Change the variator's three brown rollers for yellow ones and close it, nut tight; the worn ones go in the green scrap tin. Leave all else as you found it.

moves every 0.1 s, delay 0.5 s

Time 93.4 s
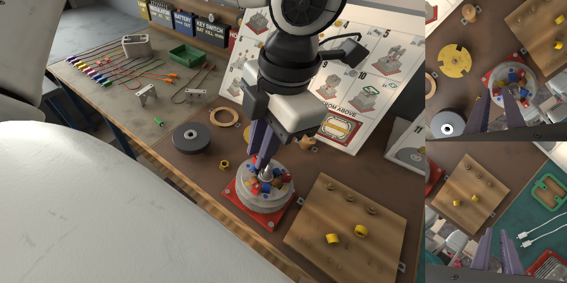C550 R585569259500600500599500483016e618510191 L522581306500600500535500406024e454503335

L495490499500508500500
L488493495500517500500
L484494486500529500500
L485493476500540500500e495500501
L493495471500545500500e508498499
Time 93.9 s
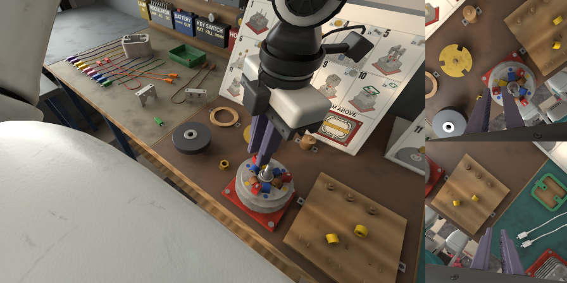C550 R585569259500600500599500483016e618510191 L522578306500600500535500406022e454501334

L503497471500546500500e520499498
L508501478500539501500
L510502487500528501500
L507504494499516500500
L503506498
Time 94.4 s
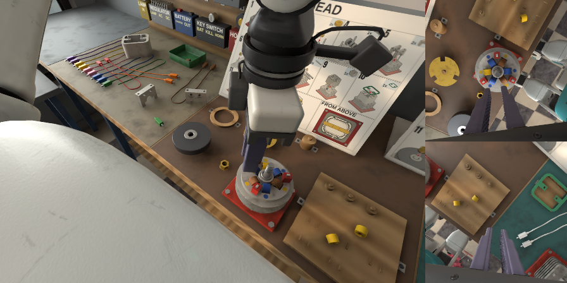C550 R585569259500600500599500483016e618510191 L516574297501600500477501403022e452502335

hold
hold
hold
L500503500
L500507500
